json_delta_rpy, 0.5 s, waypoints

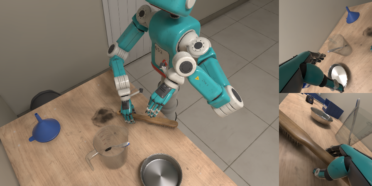R 301 83 17, -23 30 -93, 73 69 4, 37, tips 10 8 82, 14 55 83, 3 55 83, -8 56 80, -17 54 73. L 309 222 260, 0 0 -100, -100 0 0, 63, tips 10 8 81, 14 -69 82, 3 -70 83, -8 -70 80, -19 -69 68. Camera 603 502 814, -39 -50 -77, -78 62 0

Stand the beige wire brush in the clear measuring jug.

{"right": {"position": {"x": 0.0, "y": 0.2, "z": -1.6}, "grip": 0.44, "thumb": {"thumb_x": -0.1, "thumb_y": 3.8, "thumb_z": 0.0}, "index": {"index_x": 0.0, "index_y": -5.0, "index_z": 0.0}, "middle": {"middle_x": 0.0, "middle_y": -5.2, "middle_z": 0.0}, "ring": {"ring_x": 0.0, "ring_y": -5.0, "ring_z": 0.0}, "little": {"little_x": -1.1, "little_y": 1.4, "little_z": -1.1}}, "left": {"position": {"x": -0.1, "y": -0.2, "z": 0.0}}}
